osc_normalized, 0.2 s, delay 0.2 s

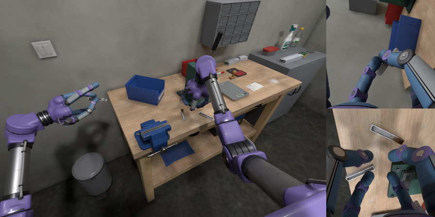R 696 -396 102, 18 1 -98, 83 -54 15, 44, tips 0 -32 178, 32 0 179, 0 32 179, -32 0 179. L 726 113 241, 48 -88 -5, -74 -38 -55, 0, tips 0 9 179, 116 0 177, 0 -10 179, -116 0 177. Camera 101 -25 658, 72 -23 -65, -30 -95 0

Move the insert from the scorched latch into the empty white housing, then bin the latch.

[-0.027, -0.088, -0.012, 0.048, -0.041, -0.378, 0.55, 0.000, 0.000, 0.000, 0.000, 0.000, 0.000, 0.000, 0.000, 0.000, 0.000, 0.000, 0.000, 0.000, 0.000, 0.000, 0.000, 0.000, 0.000, 1.00, 0.000, 0.000, 0.000, 0.000, 0.000, 0.000, 0.000, 0.000, 0.000, 0.000, 0.000, 0.000]
